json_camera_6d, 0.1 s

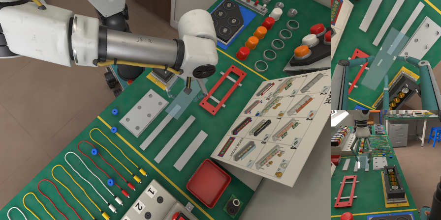R 73 -66 668, 1 36 93, -79 -56 23, 69, tips 0 -44 199, 33 20 199, -33 20 199. Base. Camera 1483, -1 -36 -93
{"arm": {"position": [0.073, -0.066, 0.668], "rotation": [-0.609, 0.742, -0.280, -0.793, -0.565, 0.229], "gripper": 0.069, "thumb": [0.000, -0.044, 0.199], "index": [0.033, 0.020, 0.199], "middle": [-0.033, 0.020, 0.199]}, "base": [0.000, 0.000, 0.000]}

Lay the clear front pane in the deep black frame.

{"arm": {"position": [0.065, -0.127, 0.691], "rotation": [-0.621, 0.733, -0.276, -0.784, -0.579, 0.226], "gripper": 0.054, "thumb": [0.000, -0.035, 0.198], "index": [0.032, 0.014, 0.198], "middle": [-0.032, 0.013, 0.198]}, "base": [0.000, 0.000, 0.000]}
